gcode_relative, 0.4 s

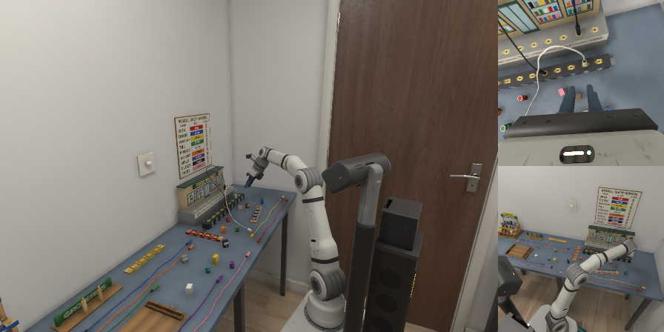R 631 -226 127, 49 13 -86, 15 -99 -6, 22. Base. Camera -205 836 622, 59 -76 -27, -79 -61 -1

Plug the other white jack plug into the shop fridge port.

G91 G1 X-43.9 Y50.4 Z-9.6 A-0.5 B15.4 C-5.3 S21.7
